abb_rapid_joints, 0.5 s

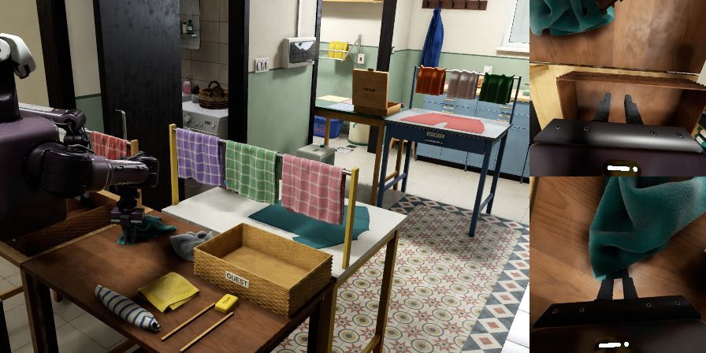R joints 73 -12 -98 51 -75 -10 116, 468 111 15, 0 1 -100, 60 -80 -1, 15. L joints 107 66 -115 115 -79 2 48, 414 306 154, 0 0 -100, -100 -1 0, 24. Torso joints 761. Base. Camera -465 -1200 839, 75 57 -34, 61 -79 3
T_ROB_R: MoveAbsJ [72.6,-12.3,-98.5,50.7,-75.1,-10.0,116.1], vmax, fine, tool0;
T_ROB_R: g_MoveTo 15.0;
T_ROB_L: MoveAbsJ [107.5,66.4,-115.4,115.3,-78.6,2.0,47.8], vmax, fine, tool0;
T_ROB_L: g_MoveTo 23.9;
Set_torso [761.2];
Set_base [0.0,0.0,0.0];

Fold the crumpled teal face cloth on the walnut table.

T_ROB_R: MoveAbsJ [72.5,-13.2,-98.8,49.0,-75.3,-9.6,115.5], vmax, fine, tool0;
T_ROB_R: g_MoveTo 11.0;
T_ROB_L: MoveAbsJ [107.5,66.4,-115.4,115.1,-78.7,2.0,47.8], vmax, fine, tool0;
Set_base [-0.2,-0.1,0.0];
